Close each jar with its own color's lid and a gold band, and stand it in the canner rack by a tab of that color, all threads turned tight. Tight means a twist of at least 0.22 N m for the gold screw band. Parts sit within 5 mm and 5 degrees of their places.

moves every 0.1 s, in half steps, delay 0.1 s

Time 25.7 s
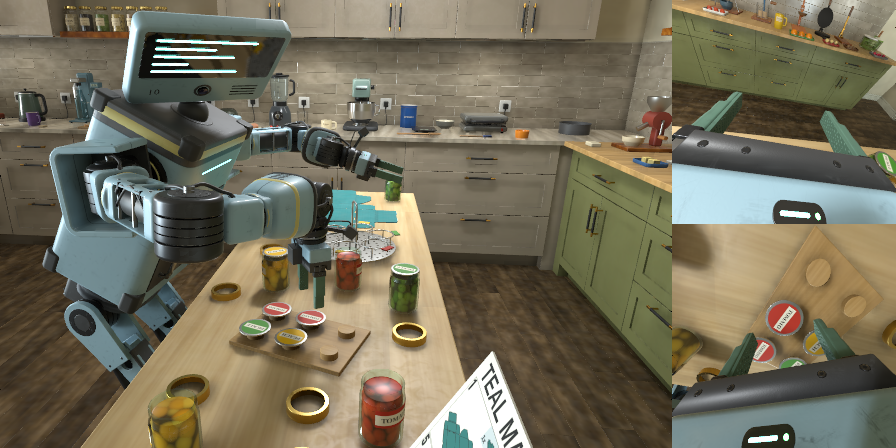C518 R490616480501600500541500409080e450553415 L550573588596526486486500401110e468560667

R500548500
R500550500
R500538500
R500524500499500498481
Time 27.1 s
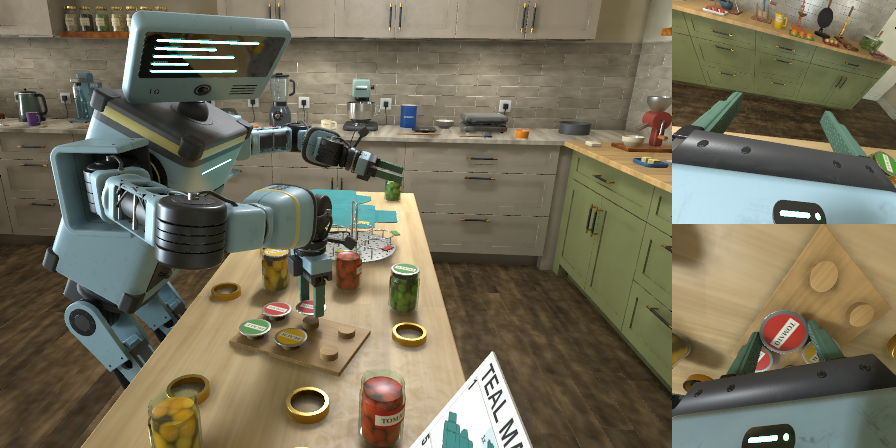C518 R491620479501600500546499411065e451556415 L550573588596526486486500401110e468560667

R524402453499470502500e477460485
R534414435500468500500e470466481
R541432418500468500500
R546452407498466499500
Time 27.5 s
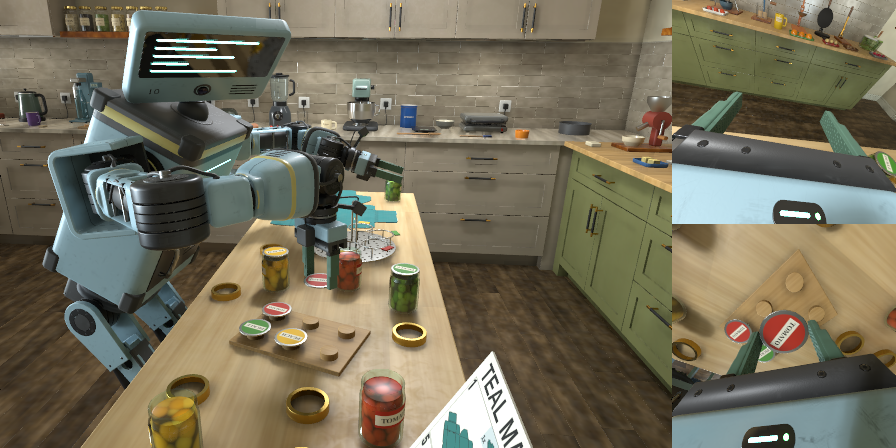C518 R497599468501600500566500425065e445547411 L550573588596526486486500401110e468560667

R550472402498466499500
R553484397498468499500
R552494394498468499500
R552500394498466499500e500498500
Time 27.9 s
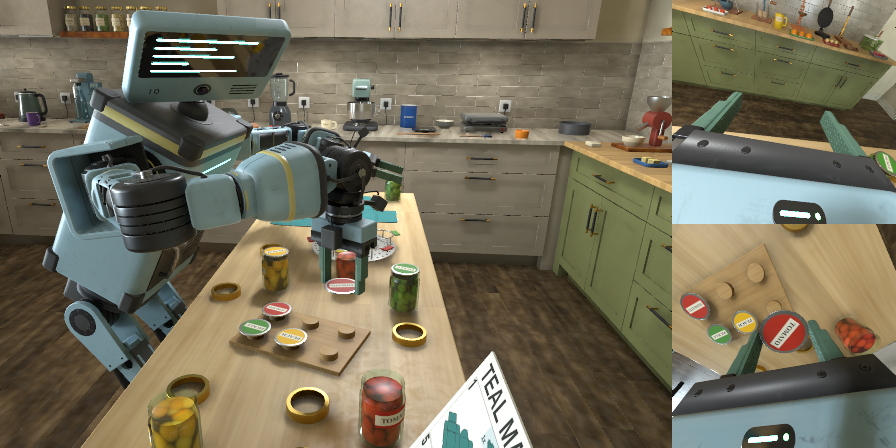C518 R508593446501600500582500443065e441547408 L550573588596526486486500401110e468560667

R552504394498466499500
R551502398498468499500
R547502405498470499500
R541504418499474498500
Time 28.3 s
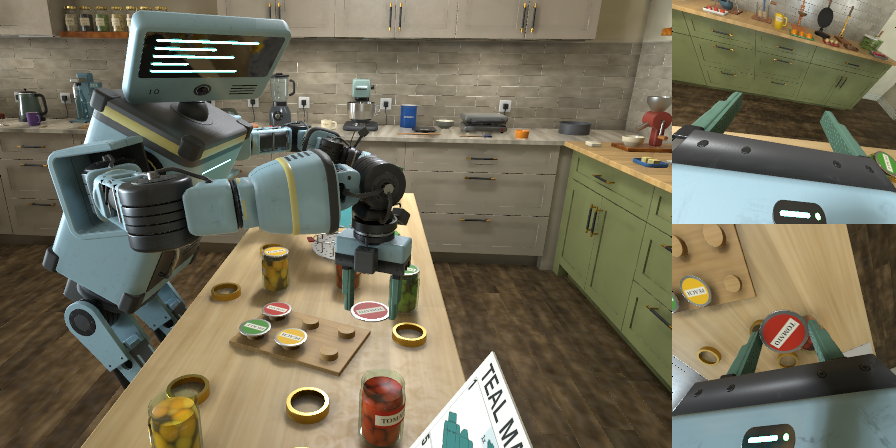C518 R518593423500600501594500465065e443547409 L550573588596526486486500401110e468560667

R529506444499484498500
R517506470498492499500
R510504488498496499500
hold
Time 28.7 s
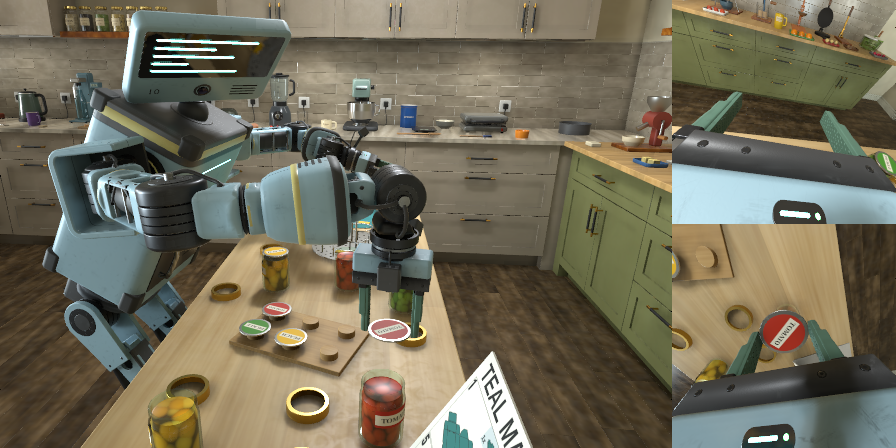C518 R524594412501600500597499475065e447548412 L550573588596526486486500401110e468560667

hold
hold
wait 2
R493514481
R487530465
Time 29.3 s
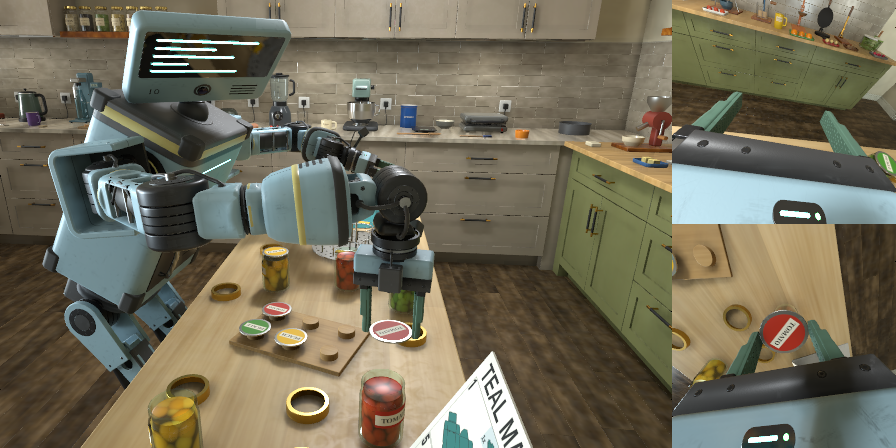C518 R524595412501600500597499476065e447548412 L550573588596526486486500401110e468560667

R485548458e483514487
R488556463
R494550479
R498538493
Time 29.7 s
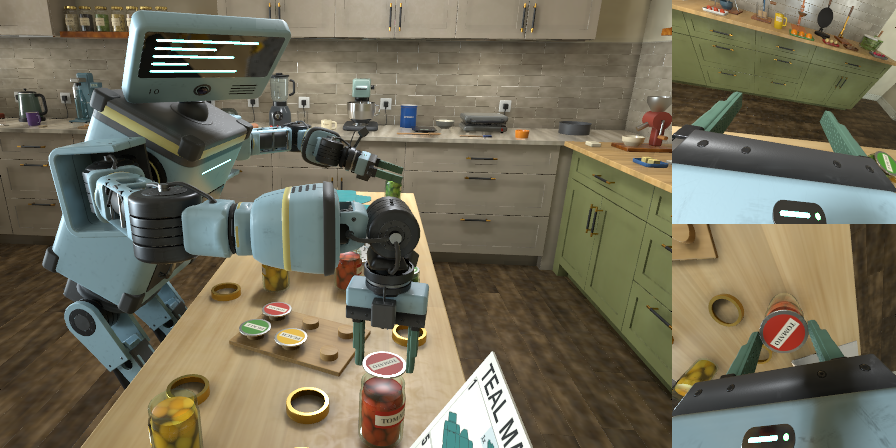C518 R521606404501600500597499475065e444552410 L550573588596526486486500401110e468560667

R500524500 L500500500
R500516500500500500515
R500506500
hold
